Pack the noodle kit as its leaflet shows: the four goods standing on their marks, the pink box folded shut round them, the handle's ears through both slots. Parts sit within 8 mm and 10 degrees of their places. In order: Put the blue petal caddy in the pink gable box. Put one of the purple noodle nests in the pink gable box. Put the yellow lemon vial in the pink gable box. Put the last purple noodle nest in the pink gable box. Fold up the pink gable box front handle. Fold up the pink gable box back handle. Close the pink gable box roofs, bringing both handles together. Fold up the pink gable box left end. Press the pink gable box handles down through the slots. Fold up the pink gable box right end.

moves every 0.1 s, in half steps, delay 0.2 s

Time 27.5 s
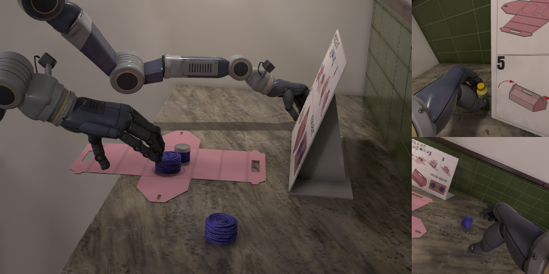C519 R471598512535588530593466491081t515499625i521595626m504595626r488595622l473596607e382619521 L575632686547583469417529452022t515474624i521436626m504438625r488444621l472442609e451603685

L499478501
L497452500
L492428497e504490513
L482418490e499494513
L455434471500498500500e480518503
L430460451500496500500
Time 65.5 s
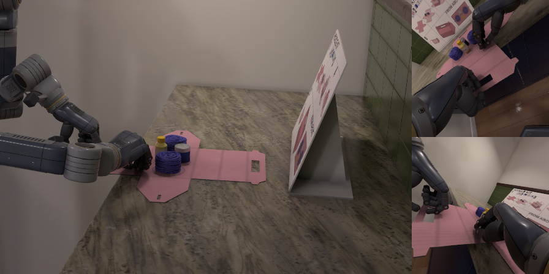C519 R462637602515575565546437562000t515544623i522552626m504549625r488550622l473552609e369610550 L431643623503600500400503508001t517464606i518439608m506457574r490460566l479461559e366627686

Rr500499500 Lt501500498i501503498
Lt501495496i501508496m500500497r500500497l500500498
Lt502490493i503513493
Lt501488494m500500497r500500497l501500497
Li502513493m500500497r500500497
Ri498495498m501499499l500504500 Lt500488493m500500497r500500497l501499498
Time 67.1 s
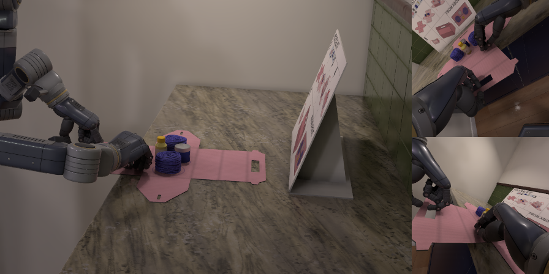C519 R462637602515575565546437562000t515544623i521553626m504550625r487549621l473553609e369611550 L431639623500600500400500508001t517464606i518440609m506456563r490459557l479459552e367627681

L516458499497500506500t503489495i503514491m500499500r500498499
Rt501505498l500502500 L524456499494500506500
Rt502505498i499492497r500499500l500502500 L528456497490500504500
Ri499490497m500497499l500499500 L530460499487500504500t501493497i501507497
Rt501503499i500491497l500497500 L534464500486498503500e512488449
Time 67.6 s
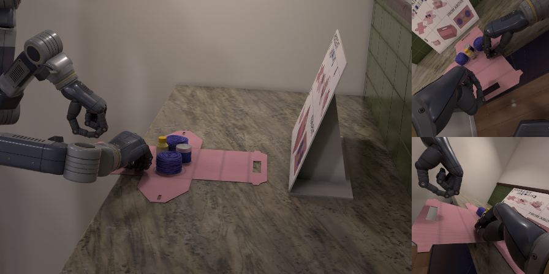C519 R462637602515575565546437562000t515544623i521552626m504550625r487550622l473552609e369610550 L435629623495600497400495508000t518458603i519447605m506455563r490457556l478459551e368627670

L528474500487498501500t500502504i500502503m500502512r500503510l501502508
Rm501498499 L514488500t500500503
Rt501503500i499497499m501500500r500501500l500503500 Lt500502502i500499501
Rt501504499 L499500501499500499500t501494497i501506496m500499501r500500501l500500501
Rm500499499 Li501506496m500500497r500500497l500500497
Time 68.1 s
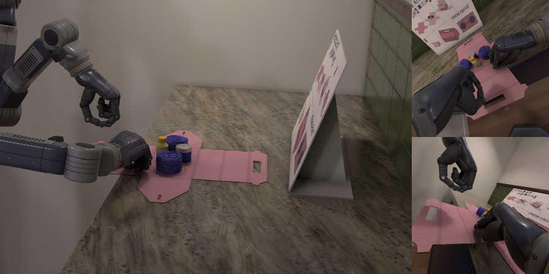C519 R462636602515575565546437562000t514543623i522549625m504549625r487549622l472549609e369610550 L442622622493599487401493508000t518459606i519447609m506457573r490460565l479461558e371624659

Rm500499499 Ll501500497
R499498501t501507498i499494498m500498499r500499500 Lt500498499i500502499m500500497r500500497
Rt502509497i499493497m500497499r500499499 Lm500500497r500500497l500500498
Rt502510496 Lm500500497r500499498
Rt502507498i499494498m500498499 Lm500499498l500499499
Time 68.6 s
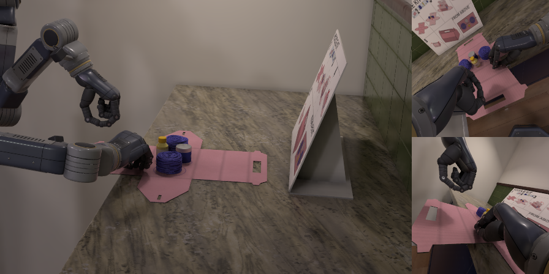C519 R462636602515575565546437562000t514544624i522551626m504550625r487550622l472553609e369610550 L442623622493599487400494508000t518459606i519448608m507457570r490460562l479461556e371624660

Rt501503498i499497498m500499499r500501500
Rt501501499i500499499m500500499r500501501
Rt501499500i500499500r500501501
Rt501501499 Lt500499499
Li500501499
Rt500501499i500499499 Lt500504500i500496500m500500502r500500502l500500502
Lt500510502i499489500r500501503l500501504
Lt500512500i498485500m500500502r500502504l500501504
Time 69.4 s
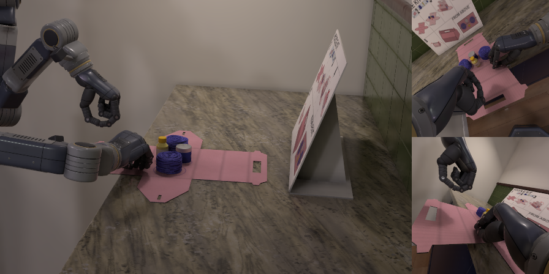C519 R462636602515575565546437562000t514542623i522551626m504550624r487551622l472553609e369610550 L442623622493599487400494508000t517459606i519447608m507456568r490459560l479460555e371624660

Lt500511501m500500502r500501503l500501503
Lt500507501m500501505
Lt500503500i500499500r500499501
Lr500499501
Rt500501499i500501500
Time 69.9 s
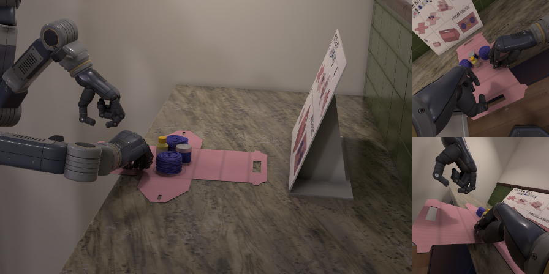C519 R462636602515575565546437562000t514542623i522550625m504550624r487551622l472553609e369610550 L442623622493599487400494508013t517472607i517432608m507456571r490460565l479461559e371624660

hold
Ri501501500 L499494501
Rt500501500 L499482501
L499472501
L497472500
L499478501
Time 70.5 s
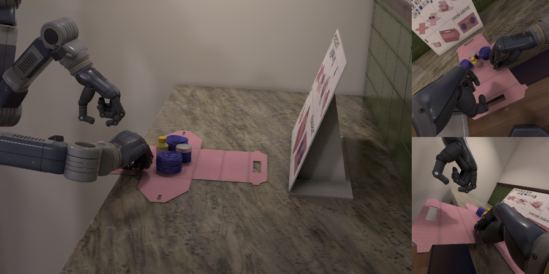C519 R462636602515575565546437562000t514541622i522549625m504550624r487551622l472553609e369610550 L442620622493599487400494508014t517473606i517432608m507457574r490460566l479461559e372623657

Ri500502500 L499488501
hold
L499498501
hold
Rt500500499 L496504501501500499500
L483522503504500496500
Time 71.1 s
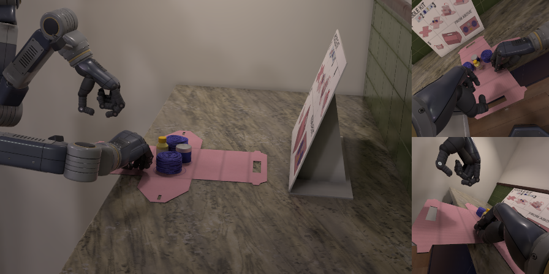C519 R462636602515575565546437562000t514542623i522549625m504550624r487551622l472553609e369610550 L442616622493599487400494508014t517473606i517432608m507457574r490460566l479461559e373622654

L472542505510502493500
L462556507513502490500
L459560507513502490500
L466550505511502492500
Rt500501500 L476534504509500494500
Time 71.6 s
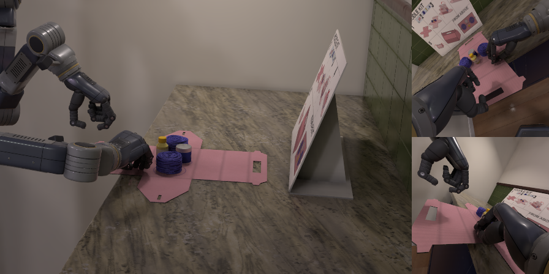C519 R462636602515575565546437562000t514541622i522549625m504549624r487551622l472553609e369610550 L436626623499600495400499509014t517473606i517432608m507457574r490460566l479461559e368626667

L487516501503500497500
hold
L499500501
L499500501
L499504501
L499516501t500496499i500504499m500500499r500500499l500500499
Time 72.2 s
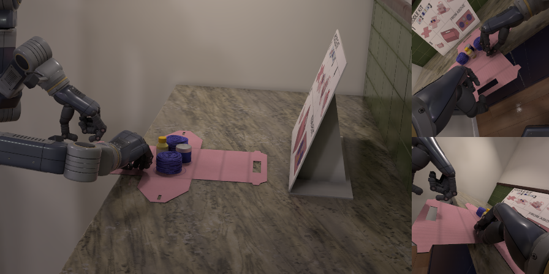C519 R462636602515575565546437562000t514541622i522549625m504549624r487551622l472553609e369610550 L432633624503600500400503509014t517473606i517432608m507457574r490460566l479461559e367627679

L500528500t500498500i500501500m499500500r499500500l501500500
L499534499t500495499i501504499m500500499r500500499l500500499
L497534500t500501501i500500501m500500501r500500501l500500501
L497530500500500500500t500498499i500504499m500500499r500500499l500500499
L499522501t500502500i500500501m500500501r500500501l500500501
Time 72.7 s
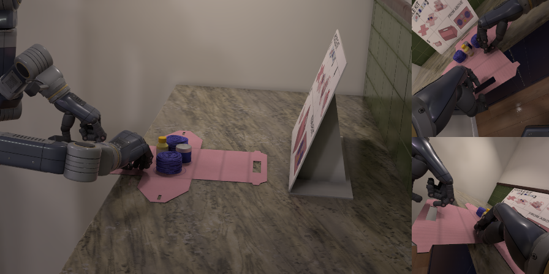C519 R462636602515575565546437562000t514541622i522549625m504549624r487551622l472553609e369610550 L432638624502600500400502509010t517471606i518435607m506457574r490460565l479461559e366627683

L499510501t500500501
Lt500501501
hold
L500500500i499499500
Lt500495500i500505500
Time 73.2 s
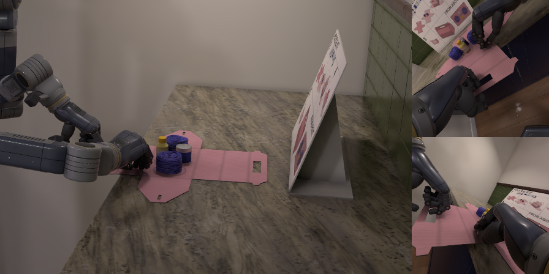C519 R462636602515575565546437562000t514541622i522549625m504549624r487551622l472553609e369610550 L432643624502600500400502509009t517471606i518436608m506457575r490460566l478461560e366627686

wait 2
Li500503500
Lt500499500i500500499
Lt500499500
Lt500498500i500500499
Lt500497500
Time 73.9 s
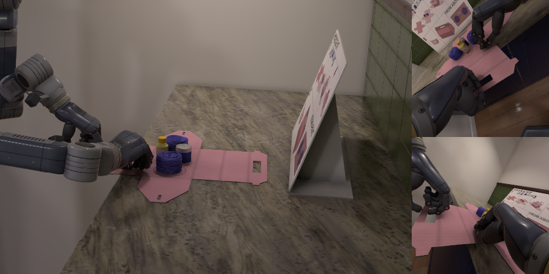C519 R462636602515575565546437562000t514541622i522549625m504549624r487551622l472553609e369610550 L432643624502600500400502509002t517465607i518439608m506457575r490460566l478461560e366627686

Lt500497500
hold
Lt501499498i501504498m500500499r500500499l501500499
Lt501494495i502509496m500500497r500500497l501500497
Lt502489492i503513493
Lm500500497r500500497l501500497
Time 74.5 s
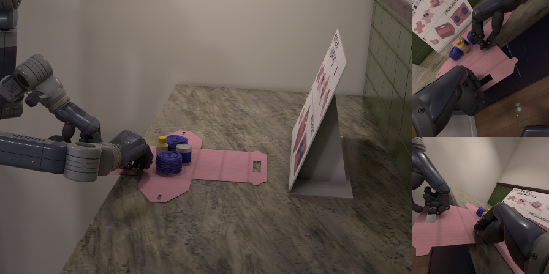C519 R462636602515575565546437562000t514541622i522549625m504549624r487551622l472553609e369610550 L432643624503600500400503509001t518464606i518439608m506457574r490460565l479461559e366627686

Lt501488493m500500497r500500497l501500497
Lm500500497r500500497
Lm500500497r500500497l500500498
Lm500500497r500500497l500500498
hold
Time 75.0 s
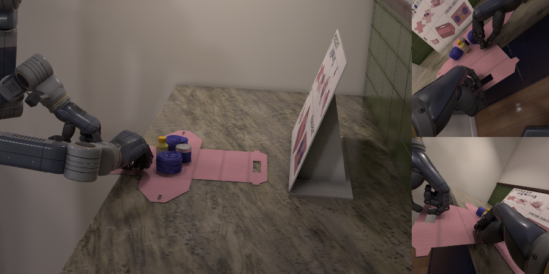C519 R462636602515575565546437562000t514541622i522549625m504549624r487551622l472553609e369610550 L432643624503600500400503509001t519464606i520440608m506457569r490460561l480461555e366627686

R499500501 L497498500m500500497r500499497l500499498
R501502501500502500500 L497490500
R501504501 L499482499500502503500m500500497
R500504500499502499500 L500476500501502504500
Rt500503499i500500499m500499500 L503472500501500504500m500499498r499499499l500499499
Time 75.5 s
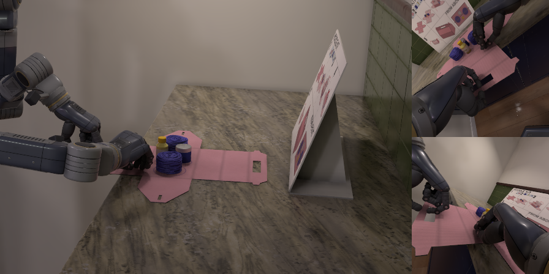C519 R462637602516575564547437562000t514541622i522549625m504550624r487551622l472553609e369610550 L432641624502600500400502509000t519464606i520440608m506457565r491459557l479460552e366627684

Rt500508497i500498498m501497499r500499499 L508466500500500506500
Rt500510496i500497498 L513460499500500506500
Rt501509497i500495498m501495499l500499500 L517458500497500506500t500489495i500514491m500499500r500498499l500499500
Rt501503500i499496499m500497500l500496500 L521458499493500504500
Rr500501501 L528458500490500504500e510488439
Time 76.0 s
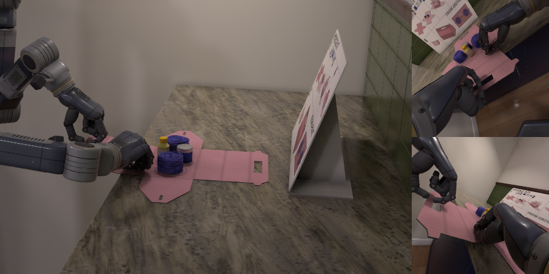C519 R463637602517575564547437562000t513544621i523549625m504550625r487550621l472553609e369611550 L434633623497600500400497509000t519463605i520439609m506456563r490458556l478459551e367627675

L531460500487500504500t501493497i501507497
L534466497484500504500t499507504i499497503m500501502r500501502l500501502
Rt502504499i499495498r500499500 L527478499487498501500t500502504i500502503m500501511r500503510l501503509
Lt500500503r500503510
Ri498495498 L500498503
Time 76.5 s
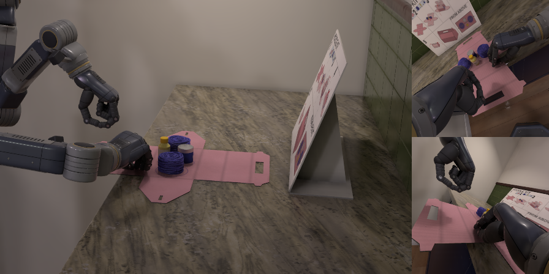C519 R462637602517575564547437562000t513543622i522549625m504549626r487551622l472549609e369611550 L442623622492599489401493509000t518459604i519446607m506456564r490458557l478459552e371624660

Rt502505500i498494498 Lt500496498i500504498r500500502l500500501
R499498501500500500500r500499500 Lt501491494i502509494m500500498r500499498l500500498
Lt502486491i503513491m500500497r500500497l501500497
Rt502502500i499498499m500499499r500501500l500504500 Lt502487492m500500497r500500497
Rt502501500i499499500m500500499 Lm500500497r500500497l501499497
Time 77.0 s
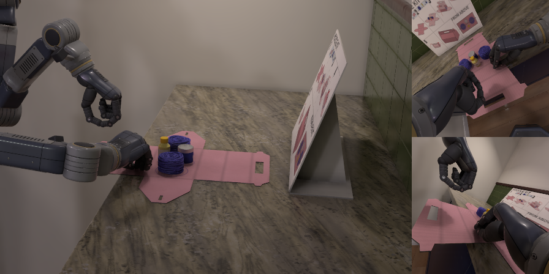C519 R462636602517575564546437562000t514543624i522549625m504550626r487549621l472549609e368611550 L443622622493599488401494509000t518458606i519448607m507456572r490459565l479461559e371624659

Lt502488492i503511493m500500497r500500497
Rt502504499i499497499m500498499 Lt501490493i502509494m500500497r500500497l500500498
Lt501495496i501504497m500500497r500500497l500500498
Rt502501500i500497499m500499499 Lt500500499i500499500m500500497l500500498
Rt501499500i500498499 Lm500500497r500499498l500499498
Lt500502499i500498500m500500499l500500499
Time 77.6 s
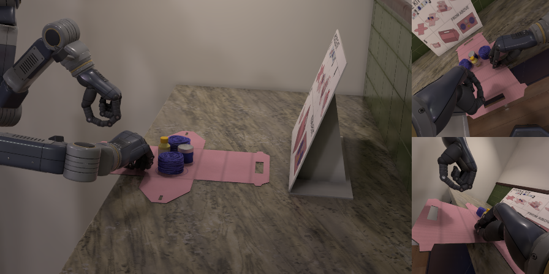C519 R463636602517575564547437562000t514544624i521552626m504551626r487550621l472553609e368611550 L443622622493599488401494509000t518459606i519449607m507456567r490460560l479461554e371624659

Rt501500499i500497499 Lt500507501i500492501m500500502r500500502l500500502
Rt501501499m500498499 Lt500512501i499486501m499501508r500501504l500501503
Lt500514502i498485501m499500509
Li499491500l500500502
Lt500505500r500500502l500500502
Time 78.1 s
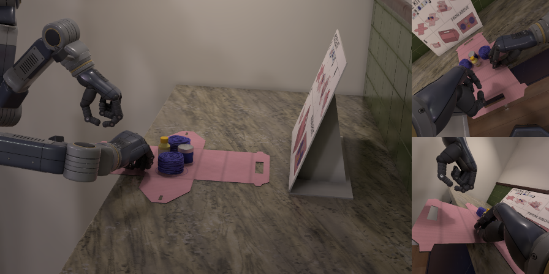C519 R463637602517575564547437562000t514543623i522551626m504551625r487550621l472553609e368611550 L443622622493599488401494509006t517468606i519437608m506457570r491460561l479461555e371624659

Li500500499
Lt500500499r500500502l500500502
Lr500500502
Lt500499500i500501500l501500502
L499492501r500500502
L499478501
L499470501
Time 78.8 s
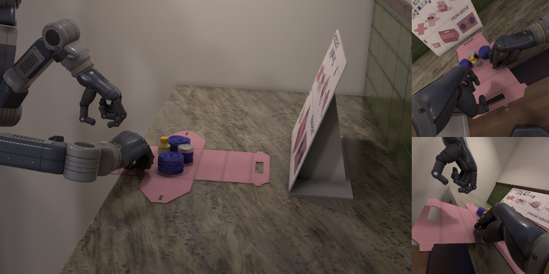C519 R463636602517575564547437562000t514543623i522551626m504551625r487550621l472553609e368611550 L443622622493599488401494509016t517474606i518432607m506456574r491460565l478461559e371624659

L499472501i499500500
L499480501
hold
hold
hold
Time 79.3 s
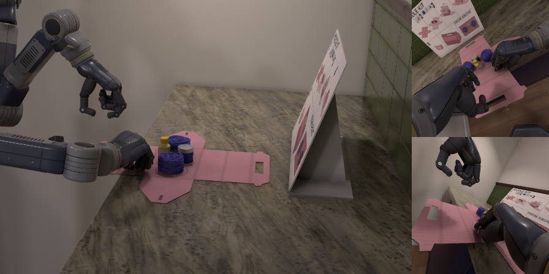C519 R463636602517575564547437562000t514543623i522551626m504551625r487550621l472553609e368611550 L443616622493599488401494509015t517474607i517432608m506456574r491460566l479461559e374622653

L486518503503500497500
L473540504509502494500
Rt501501500 L465554507513502490500
L462560507511502489500
L466554505510502490500
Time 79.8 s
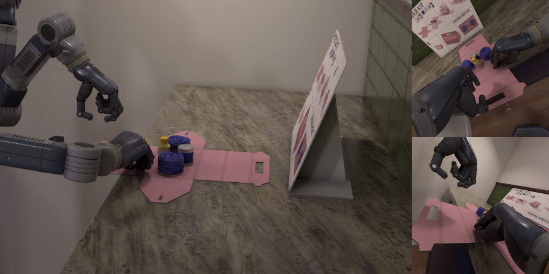C519 R463636602517575564547437562000t514543623i522551626m504551625r487550621l472553609e368611550 L439622623496600492401496509015t517474607i517432608m506456574r491460566l479461559e369625665

R499500501 L475538503507502493500
L487520501
L496506501503500500500
Ri500498499
L497498500500500500500
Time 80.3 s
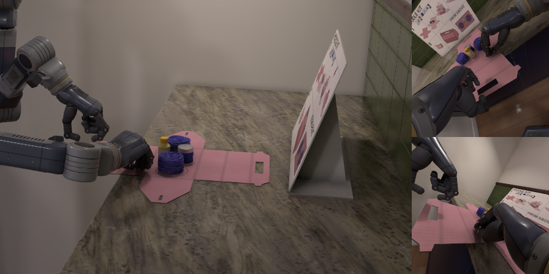C519 R462636602517575564547437562000t514543623i522551626m504551625r487550621l472553609e368611550 L433633624502600499401503511015t517474607i517432608m506456574r491460566l479461559e367627678

hold
L499500501t500497500i500503500
Lt500497499i501503499m500500499
Lt500497500i500503500m501500500
Lt500497499i501503499m500500499r499500499l500500499
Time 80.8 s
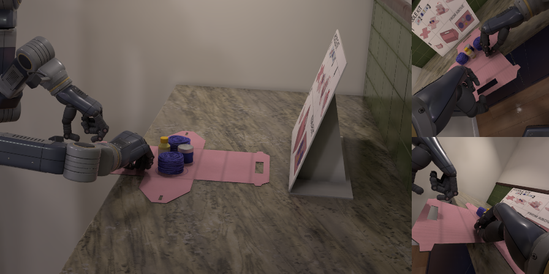C519 R463637602517575564547437562000t514544623i522551626m504551625r487550621l472553609e368611550 L433633624502600500401502511013t518473607i517433608m506456574r491460566l479461559e367627678

Lt500499500i500501500m500500501r499500500l500500501
Lt500499499i500503499m500500499l500500499
L499502501t500501501i500499501m500500501r500500501l500500501
L499520501
L497540500i500499501
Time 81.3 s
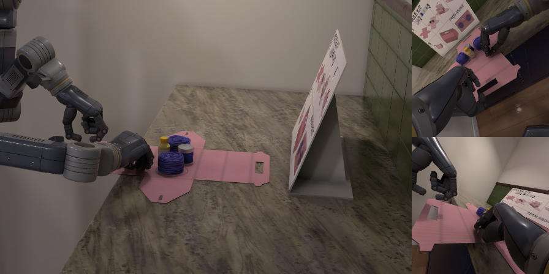C519 R463637602517575564547437562000t514544623i522551626m504551625r487550621l472553609e368611550 L433633624502600500401502511008t518470606i518436607m506456574r490460566l479461560e367627678

L499546501
L500540500
L500524500
hold
hold
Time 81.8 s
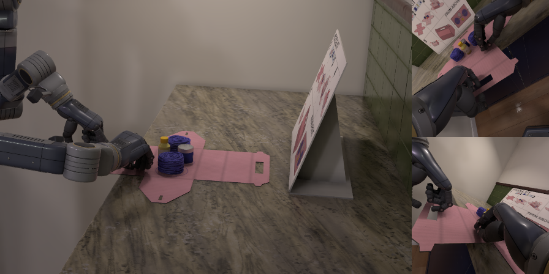C519 R463637602517575564547437562000t514544623i522551626m504551625r487550621l472553609e368611550 L433643624502600500401502511009t518470607i518436608m506456574r490460566l479461560e366627685

hold
hold
hold
L497498500i499500500
hold
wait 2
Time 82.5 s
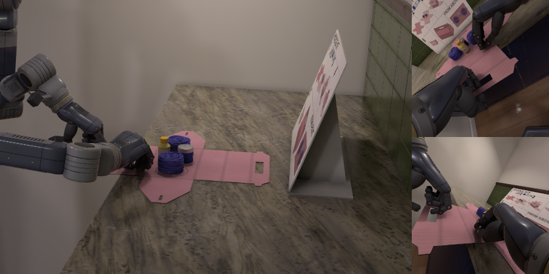C519 R463637602517575564547437562000t514544623i522551626m504551625r487550621l472553609e369611550 L433643623502600500401502511010t518470607i517436608m506456574r490460566l479461560e366627685

Lt500495500i501505500
hold
Li501505500
Ri499498499 Li500501500
hold
Rt500500499 Lt500499499
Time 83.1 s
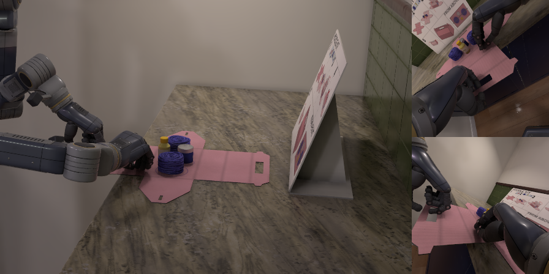C519 R463637602517575564547437562000t514544623i522551626m504551625r487550621l472553609e368611550 L433643623502600500401502511003t518466607i518439609m506456574r490460566l479461560e366627685

Lt500498499
Ri500498500 Lt500497500
hold
Rt501501500 Lt500498500
Lt500500498i500504498m500500499r500500499l500500499
Lt501495496i502509496m500500497r500500497l500500497
Lt502490493i503513492l501500497
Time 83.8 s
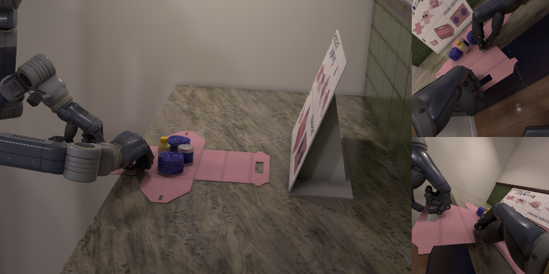C519 R463637602517575564547437562000t514543622i522551626m504550625r487550621l472553609e368611550 L433643623502600500401502511001t517463607i518439609m506456574r490460566l479461560e366627685

Lt502488493m500500497r500500497
Lt501488493i502513493m500500497r500500497l501499497
Lm500500497
Lm500500497r500500497
Lm500500497r500500497l500500498
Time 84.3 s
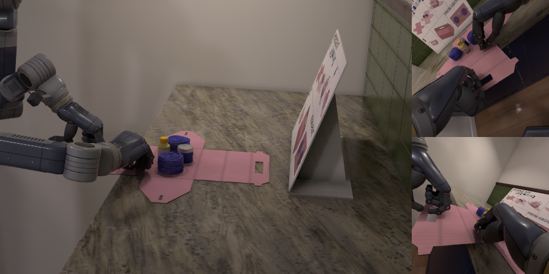C519 R463637602517575564547437562000t514543623i522551626m504550625r487550621l472553609e368611550 L433643624502600500401502510001t519464606i521440608m506456570r490460562l479460556e366627685

hold
R500500500i499498499 L499496499m500500497r500499497l500499498
R504500501500502500500 L499490499
R506500500 L500482500500502503500m500500497l500499498
R503502500499502501500i500498499 L501474501499502504500
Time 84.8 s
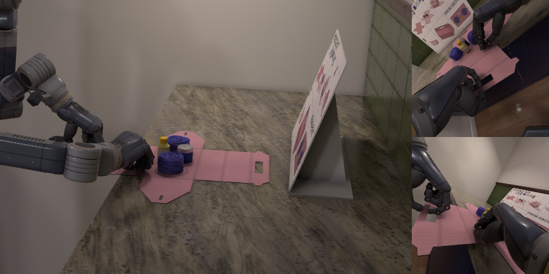C519 R463637602517575564547437562000t514543622i522551626m504550625r487550621l472553609e369611550 L433642624502600500401502510001t520464606i521440609m506456566r490460558l478459553e366627685

L504470501500500506500i499513491m500499498r500499499l500499499
R499500501500500500500t501503499i500493497m501496499r500499500l500496500 L508464500500500506500
Rt501504499i499492497 L514460500500502506500
L518458499497502506500r499498499
L524456499493500504500
